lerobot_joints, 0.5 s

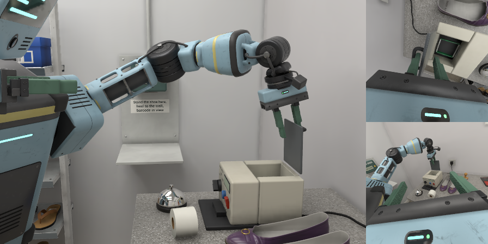R joints 90 24 -26 141 -112 68 30, 354 -4 378, 34 94 -7, 94 -34 2, 110. L joints -24 134 42 59 -68 80 -52, 607 523 229, 22 16 -96, -78 -56 -27, 33. Torso joints 429. Camera 849 -407 433, -51 84 -19, 85 52 0
{"right_j1.pos": 89.6, "right_j2.pos": 24.0, "right_j3.pos": -26.1, "right_j4.pos": 140.9, "right_j5.pos": -112.0, "right_j6.pos": 67.8, "right_j7.pos": 30.4, "right_grip.pos": 100, "left_j1.pos": -23.6, "left_j2.pos": 134.5, "left_j3.pos": 41.5, "left_j4.pos": 59.2, "left_j5.pos": -67.8, "left_j6.pos": 80.0, "left_j7.pos": -51.6, "left_grip.pos": 30, "t1.pos": 428.9}

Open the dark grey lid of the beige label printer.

{"right_j1.pos": 89.7, "right_j2.pos": 24.0, "right_j3.pos": -26.1, "right_j4.pos": 140.9, "right_j5.pos": -112.0, "right_j6.pos": 67.9, "right_j7.pos": 30.5, "right_grip.pos": 100, "left_j1.pos": -17.0, "left_j2.pos": 133.7, "left_j3.pos": 41.1, "left_j4.pos": 63.6, "left_j5.pos": -67.0, "left_j6.pos": 84.1, "left_j7.pos": -49.1, "left_grip.pos": 30, "t1.pos": 428.9}
